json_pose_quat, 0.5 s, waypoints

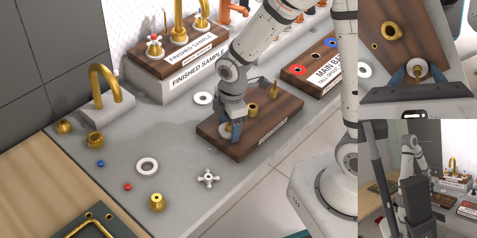R 242 -294 44, -1 0 -100, 0 100 0, 68. Base. Camera 620 414 894, -22 -67 -71, -94 34 -3
{"arm": {"position": [0.242, -0.294, 0.044], "rotation": [0.004, -0.001, -1.000, -0.002], "gripper": 0.068}, "base": [0.000, 0.000, 0.000]}

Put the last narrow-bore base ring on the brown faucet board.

{"arm": {"position": [0.263, -0.313, 0.079], "rotation": [0.003, -0.022, -1.000, -0.004], "gripper": 0.072}}
